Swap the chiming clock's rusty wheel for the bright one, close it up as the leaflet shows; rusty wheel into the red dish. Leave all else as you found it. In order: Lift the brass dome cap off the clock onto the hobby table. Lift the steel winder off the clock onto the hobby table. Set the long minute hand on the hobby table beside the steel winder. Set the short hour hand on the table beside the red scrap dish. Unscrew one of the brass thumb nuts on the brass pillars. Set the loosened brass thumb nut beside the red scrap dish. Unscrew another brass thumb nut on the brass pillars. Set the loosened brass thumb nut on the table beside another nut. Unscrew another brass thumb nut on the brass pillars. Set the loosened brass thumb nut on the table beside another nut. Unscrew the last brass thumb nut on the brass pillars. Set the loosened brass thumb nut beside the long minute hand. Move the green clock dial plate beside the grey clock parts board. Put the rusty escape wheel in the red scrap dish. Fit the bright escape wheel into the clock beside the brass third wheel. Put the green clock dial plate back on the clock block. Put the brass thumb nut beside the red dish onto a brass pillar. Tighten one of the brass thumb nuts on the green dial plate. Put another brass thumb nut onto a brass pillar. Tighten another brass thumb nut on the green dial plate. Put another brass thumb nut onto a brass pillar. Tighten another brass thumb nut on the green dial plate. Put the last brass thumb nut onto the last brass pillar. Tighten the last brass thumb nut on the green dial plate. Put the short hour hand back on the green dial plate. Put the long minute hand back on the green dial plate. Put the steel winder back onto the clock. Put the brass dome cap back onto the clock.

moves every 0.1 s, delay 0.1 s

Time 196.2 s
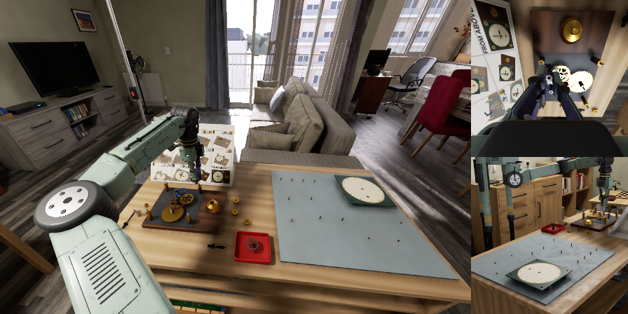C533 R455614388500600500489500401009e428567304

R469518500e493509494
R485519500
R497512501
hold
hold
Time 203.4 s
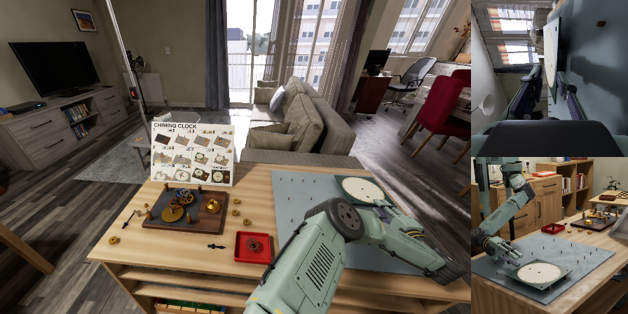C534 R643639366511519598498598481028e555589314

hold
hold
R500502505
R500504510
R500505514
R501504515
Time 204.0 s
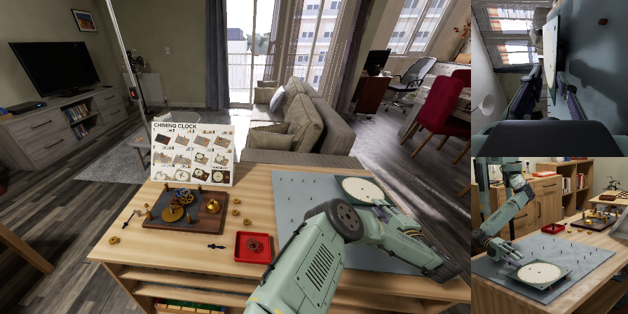C533 R643640368511519598498598481028e555590314

R501504516
R501503515
R501498510
R501493504
R500490500
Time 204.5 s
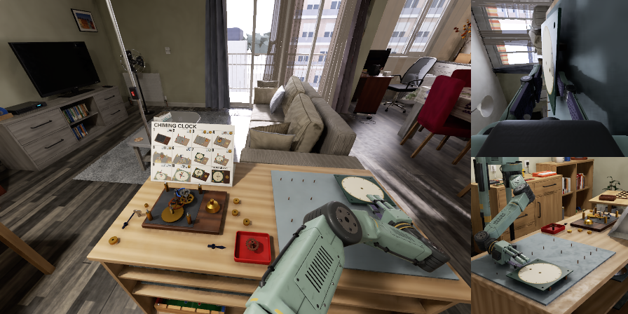C534 R643641375511519598498598481028e555592313

R500490500
R500490500
R500491500
Re501494500
hold
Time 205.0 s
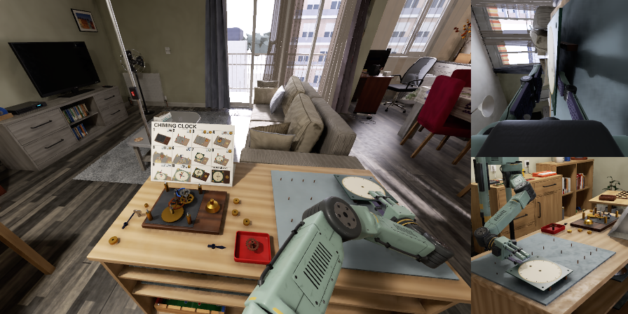C534 R643636376511519597498598481028e554589315

hold
R500499500501500500472
hold
R500500500500500500500
hold
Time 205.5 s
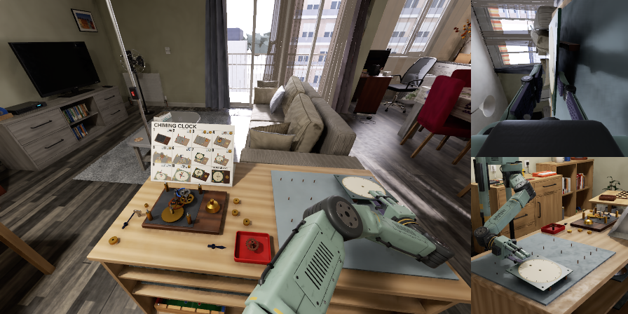C534 R644636376511519598498598482023e554588314

hold
hold
hold
hold
hold
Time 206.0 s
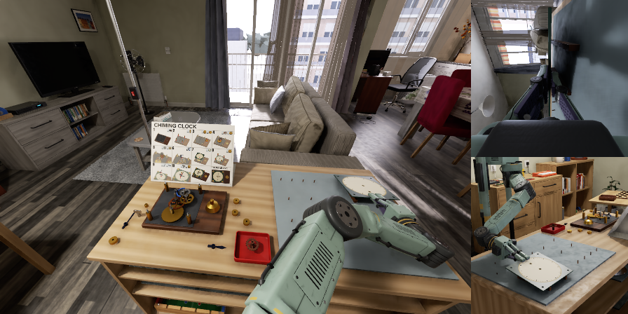C534 R644636376511519598498598481004e554588314

hold
hold
hold
R500493499
R500486499
R500480500
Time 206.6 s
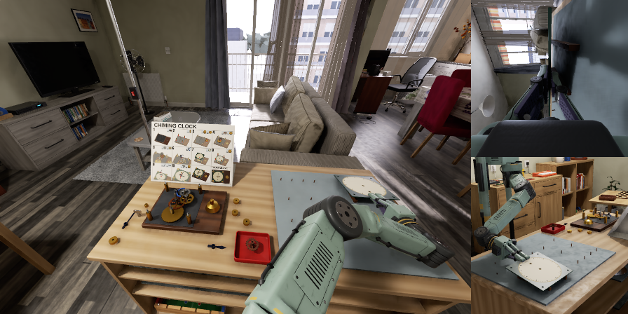C534 R644636376511519598498598481003e554588314

R499478501
R498471500
R492466500501501500500e488476509
R475471500502506499500e466468522
R456482501503510499500e446468531
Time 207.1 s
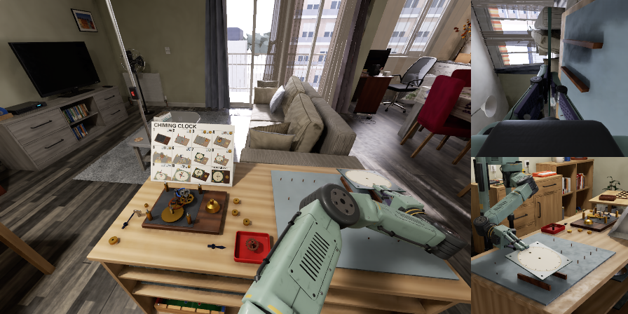C534 R642622375512520597498598480003e550579317

R443492501504511499500e434471531
R441498500504511500500e434475524
R441500500504511500500e436476517
R440501500503511499500e437479511
R439501500503510498500e428493510
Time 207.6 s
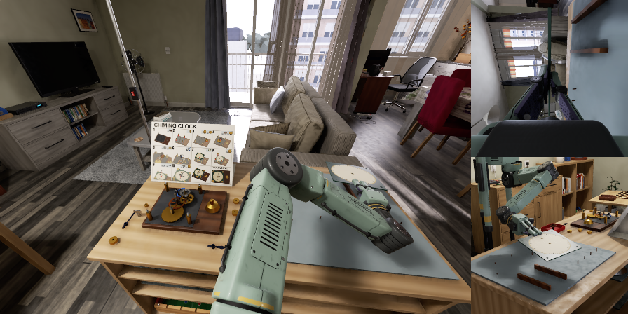C534 R616617375532514594495599487003e519564331

R440501499504510498500e426501506
R440500499505509498500e422507501
R441500499505508498500e426506494
R440500500504507498500e429500487
R439500499504507498500e426505480
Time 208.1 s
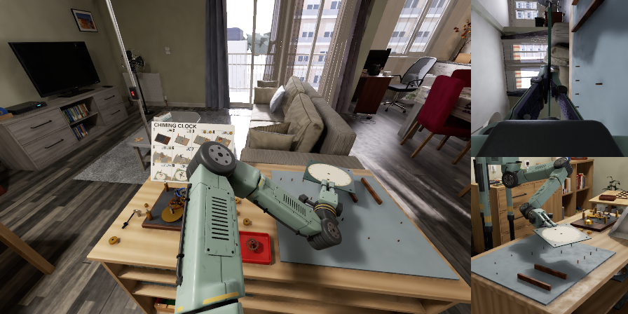C534 R585617375548507587496600494003e481563333

R440499499504506498500e428507474
R440500499503505497500e436502469
R438500500503504497500e438501463
R440500499503502498500e438509458
R438500499e444508454
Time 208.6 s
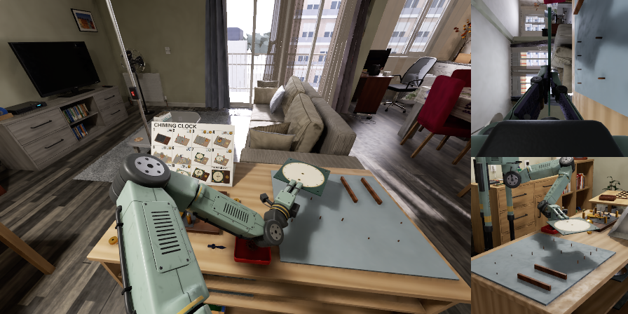C534 R554617374558501581500600499003e445563319

R439499499502500498500e453500453
R439499499501499499500e457500449
R439501499501498499500e458507445
R439500497501496499500e464506445
R441500495501495500500e474500449
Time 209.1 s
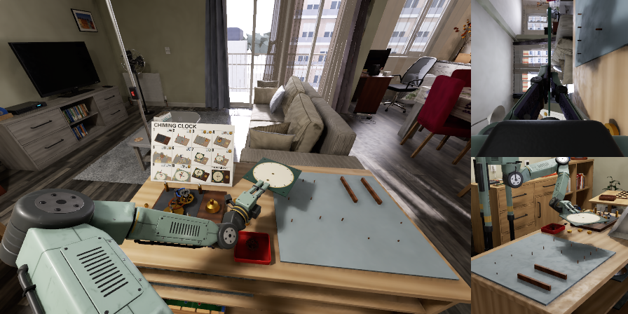C534 R522617374558499582501600501003e420565293

R440500493500494500500e480495450
R439499492500493499500e480503444
R440499490501492499500e481509441
R441500488501491500500e488505447
R442499486501490500500e494497453
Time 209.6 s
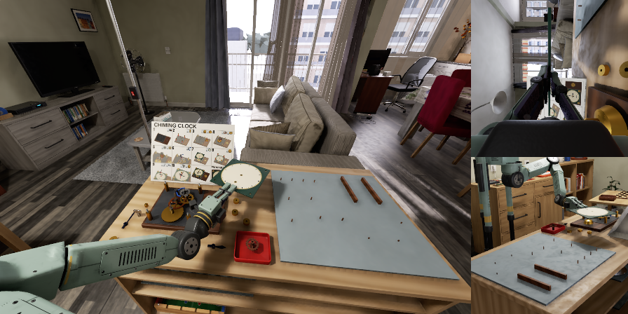C534 R491617370549499587501600501003e408565265

R442499485501489500500e498493457
R442500483501488499500e498504450
R442500482501487499500e500511448
R441499482501486500500
R444500482501487500500
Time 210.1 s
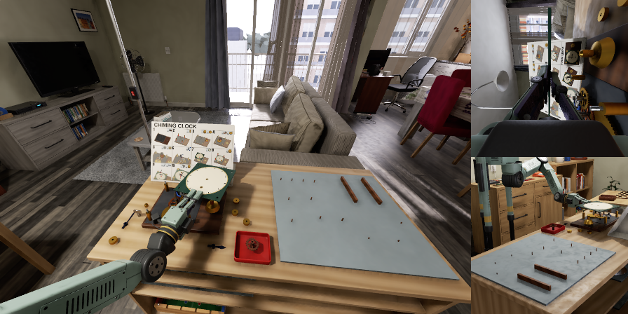C534 R460617362530499595501600501003e407565239

R448506483501488500500
R456513485501489500500e503507481
R474518492501493500500
R489520497
R498513500
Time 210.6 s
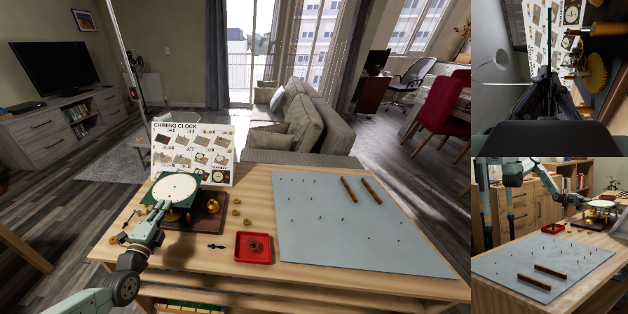C533 R436622355511498599500600502004e408567226

hold
R501500500
hold
hold
R500501499
R500503498
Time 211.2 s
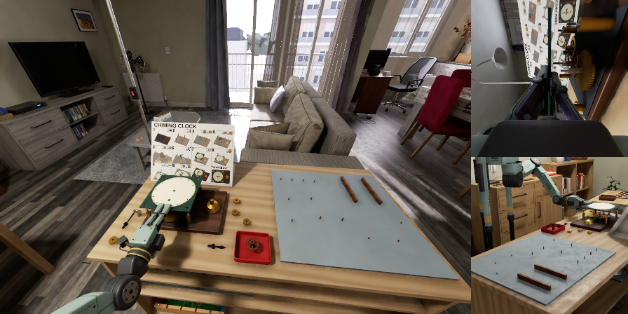C534 R436625354511498599500600502003e408570226

R499505498
R499505498
R500505499
R500506500
R500506500
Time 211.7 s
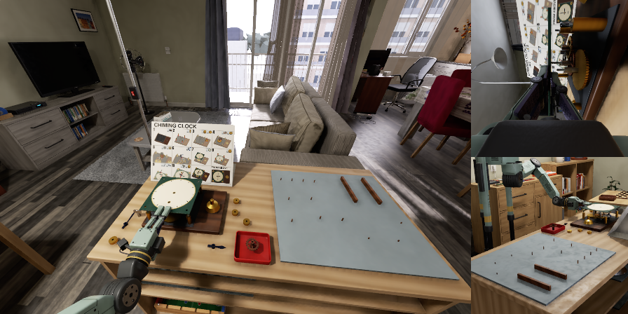C534 R435628354511498599500600502003e408572226

R500506500
R500505500
R500505500
R500505500
R500506500501500500500
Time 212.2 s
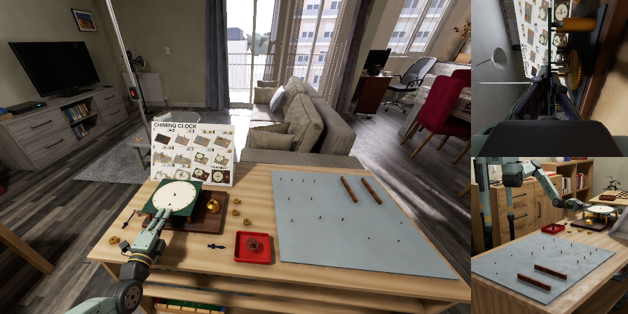C534 R435631354511498599500600502003e407575226

R500506500
R500506500
R500505500
hold
hold
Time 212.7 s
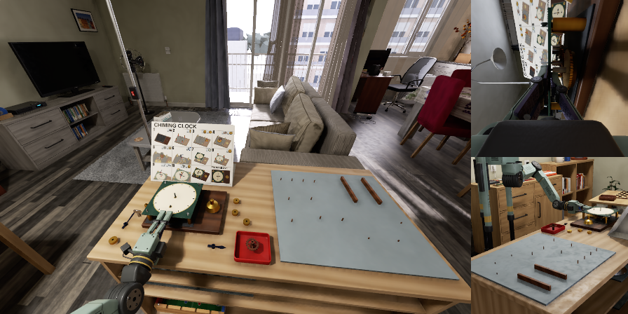C534 R435634354511498599500600502003e407577227

hold
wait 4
R500499500500500500514
hold
hold
hold
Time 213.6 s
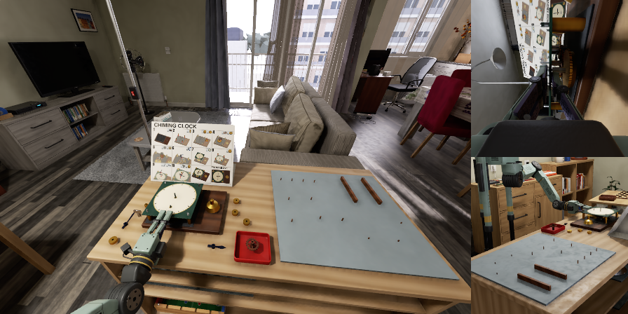C534 R435634354511498599500600502007e407577227

hold
hold
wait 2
R499500496
R498500486
R498500478e507502475
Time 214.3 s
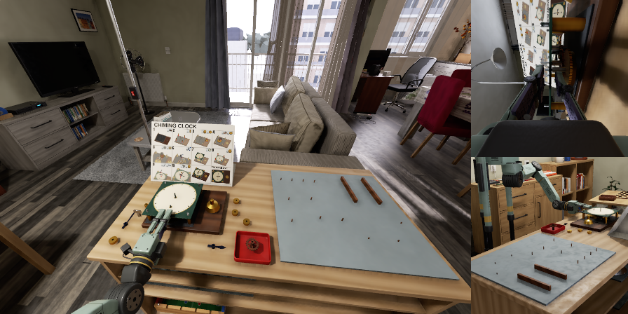C534 R435634353511498599500600502020e407577226

R498500476e509505470
R498500481
R499500490
hold
hold
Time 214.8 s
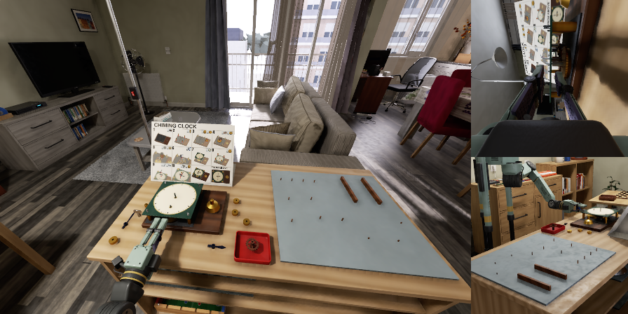C533 R434634344511498599500600502020e410577216

R500490501
R500477501500500499500
R498461503498500497500
R497453508495500493500e510463491
R496465522487499490500e507465502
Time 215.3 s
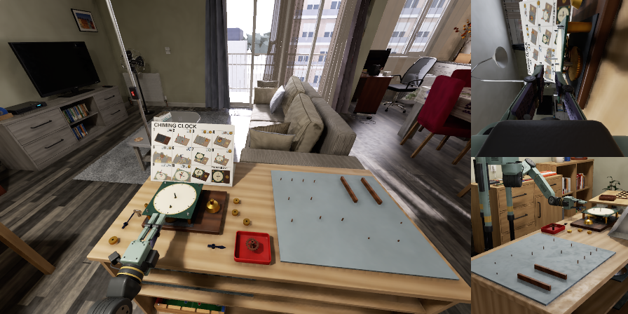C534 R434625344511499599502600501020e411570214

R496483532481499489500e501476514
R498495525485499492500e497502506
Re497526489
Re499536482
Re501535486
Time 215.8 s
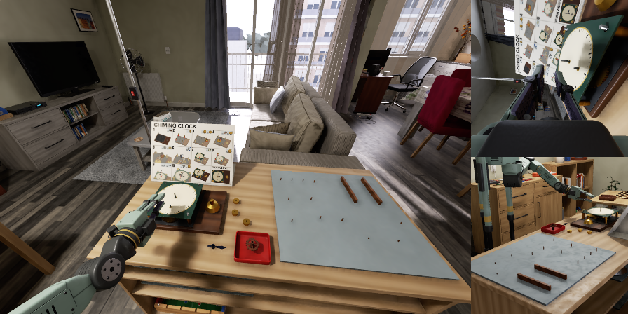C534 R432616355511519598516597479020e412565214

Re501528489
R500500500e501522492
Re501518492
Re502519496
hold
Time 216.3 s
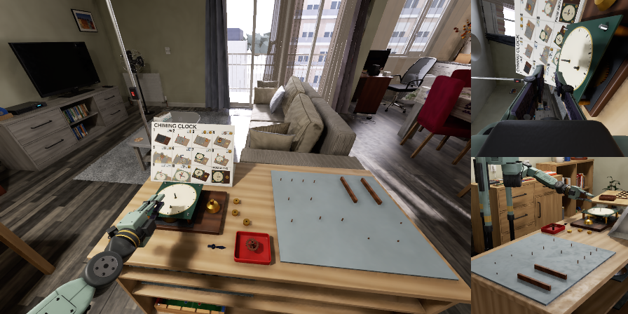C533 R432616354511519598516597480020e413578209

Re501513496
hold
hold
R500501500
hold
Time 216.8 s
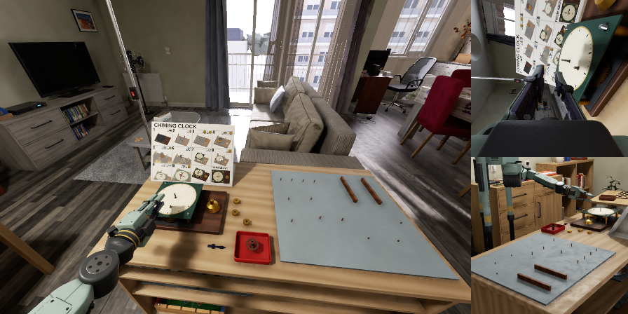C533 R432616354510519598516597480020e413583208

hold
hold
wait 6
R502500504496500498522e497492505
R507501511486498493500e493501515
R514501516477496489500
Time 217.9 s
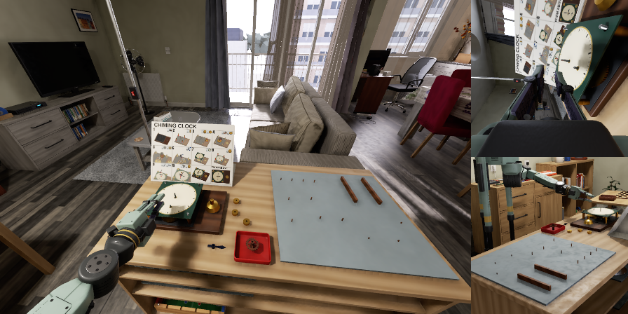C533 R432616354510519598516597479020e413582208

R524504515468494485500e486468540
R535504512462493483500
R544507505459492482500
R547505500461490484500e499436562
R538502498468488489500e500464554
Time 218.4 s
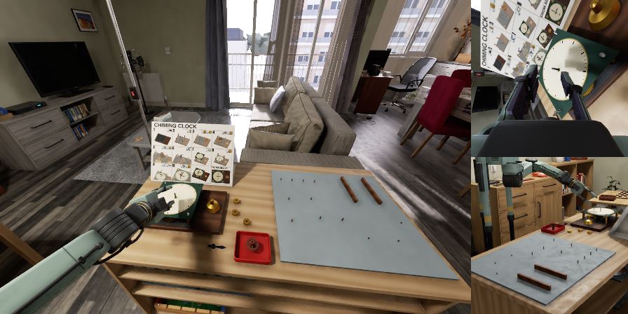C533 R441616361508557582538574445042e409564226

R530502498472487491500e499489553
R532501499472486492500e500496559
R533501499473486494500e504497562
R535501499473485496500e510495567
R538501499473483497500e516497571
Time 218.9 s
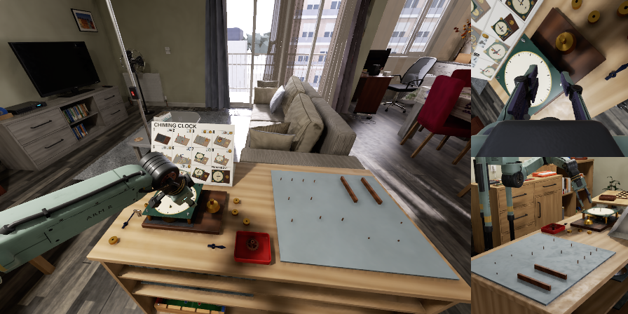C534 R460617359505590544562531428042e410554256

R542500499474483499500e522499571
R550500499476483500500e527504571
R558500500483483500500e531500562
R563500501491483500500e531502552
R566499500496483500500e531506547
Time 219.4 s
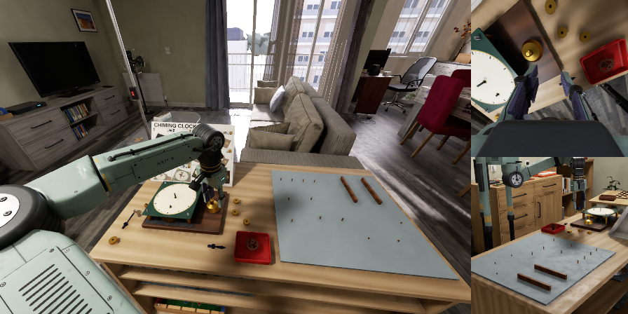C534 R481617358501600505580503441042e422554290

R561506500499483500500
R542522501500484500500
R522534501501485500500
R508539500501488499500
R502536500501491499500e499513504
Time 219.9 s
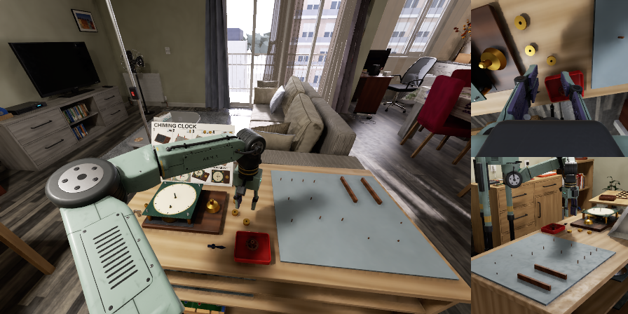C533 R509624358499600500595501469042e435558309

R500529500e499509502
R500521500
R500511500
hold
hold
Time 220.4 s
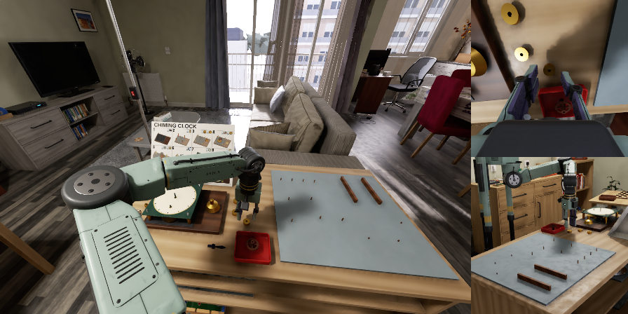C534 R510637358500600500597500477042e434563310

hold
R500509500
R500518499499500500500
R500522499
R500519500
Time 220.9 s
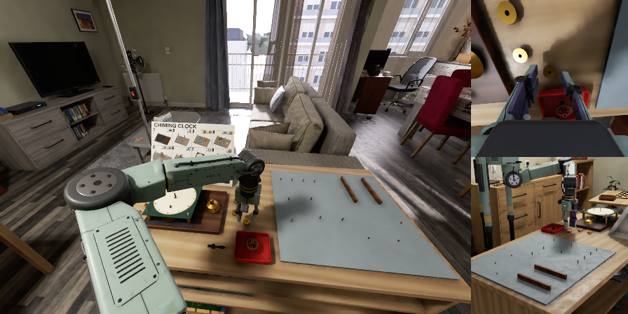C533 R510641358500600500597500477042e434565311

R500511500
hold
hold
R500500500500500500476
hold
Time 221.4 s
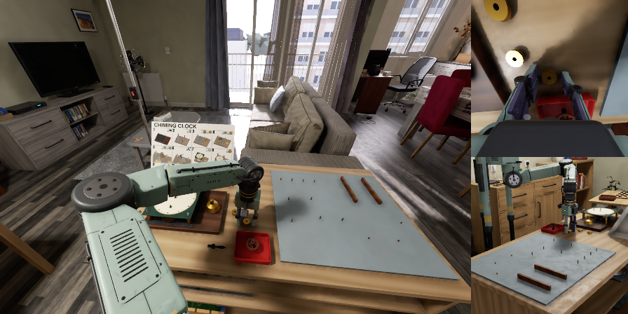C533 R510646358500600499597500477042e434568312

hold
hold
hold
hold
hold
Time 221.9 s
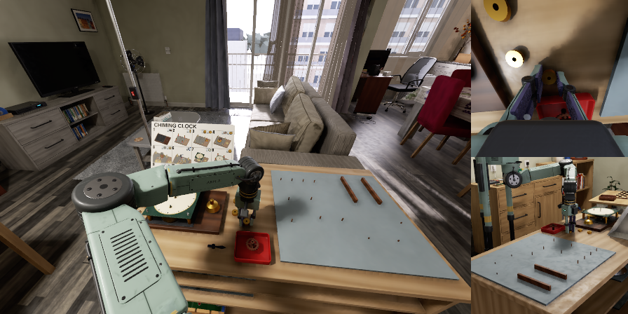C534 R510646358500600499597500477025e434568312

hold
R499500500500500500490
hold
R500500500
hold
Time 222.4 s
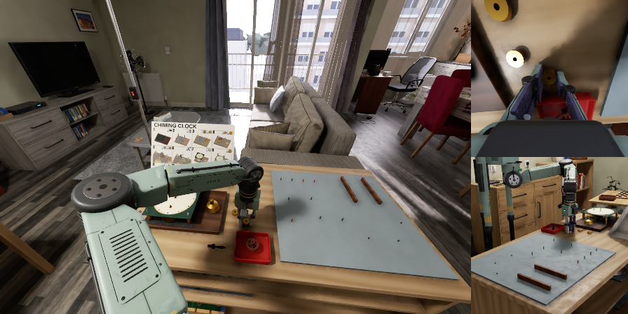C533 R510646358500600499597500477024e434568311

hold
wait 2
R499491500500497500500
R498480500500491500500e498486495
R491469499500477500500e495478489
R483463499500462500500e490474482
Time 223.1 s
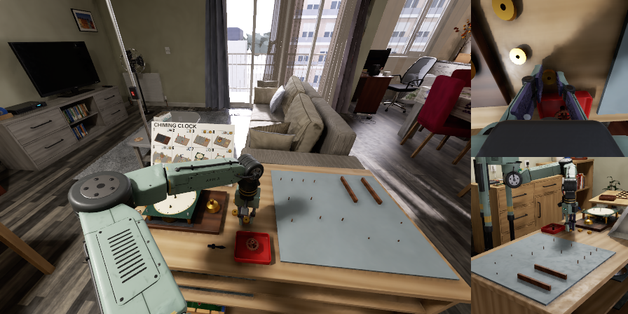C534 R509643358500600499598500482024e434566311

R472463498500453500500e486474475
R464466498500449500500e483477470
R458470497500448500500e479491469
R454473497499447500500e478497468
R452477497499448500500e479503470
